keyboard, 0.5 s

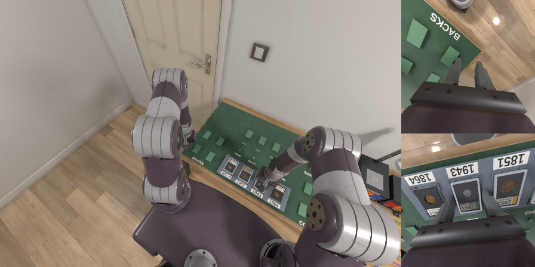R 317 808 236, 0 100 0, -84 0 54, 64. L -77 768 434, 0 100 1, -100 0 7, 34. Base. Head 31 56. Camera 1650, 0 83 56, 100 0 0

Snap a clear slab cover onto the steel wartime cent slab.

R> r5 x34
